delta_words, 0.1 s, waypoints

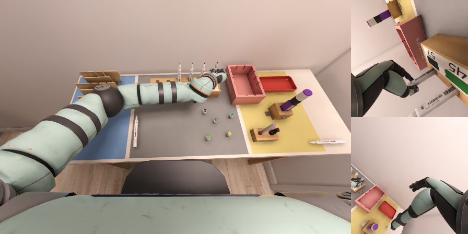R 396 33 298, 0 100 0, 0 0 100, 81, tips 13 -10 103, 18 89 104, 3 90 105. L 173 437 437, -1 35 94, -100 2 -2, 6, tips 13 -26 104, 13 -52 105, 5 -38 53. Base. Head 0 57. Camera 552, 0 90 43, 100 0 0

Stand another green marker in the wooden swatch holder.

R right 0 tipaway 0 L up 1 open 2t500501500i500497500m500500499 B501500500
